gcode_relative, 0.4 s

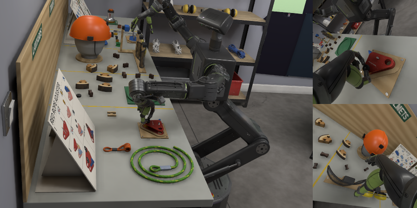R 396 -304 1080, 0 1 -100, 100 -9 0, 96, tips 15 -12 123, 21 106 124, 4 106 125, -13 107 122, -28 104 102. L 399 463 884, 1 -2 -100, 47 88 -1, 9, tips 20 -32 107, 20 -66 108, 7 -45 63, -10 -43 56, -22 -42 51. Base. Camera 569 1849 1659, -13 -89 -44, -99 9 12

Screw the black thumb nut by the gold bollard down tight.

T1 G91 G1 X-0.1 Y0.0 Z0.0
T2 G91 G1 X-0.1 Y-1.1 Z-0.5 A0.0 B-0.3 C-11.7 S0.0
